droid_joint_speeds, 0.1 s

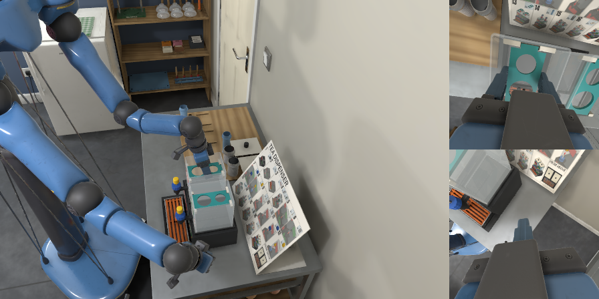R joints 23 44 48 35 -91 -87, 684 -332 199, 24 52 -82, 91 -42 0, 0. L joints -24 33 78 -9 -102 42, 620 11 224, 21 8 -97, 35 -94 0, 61. Torso joints 780. Base. Camera 785 -861 1194, -8 71 -70, 99 14 3

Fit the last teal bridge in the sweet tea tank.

[0.00, 0.00, 0.01, 0.00, 0.00, 0.00, 1.00, 0.00, 0.00, 0.01, 0.00, 0.00, 0.00, 0.19, 0.000, 0.000, 0.000, 0.00]
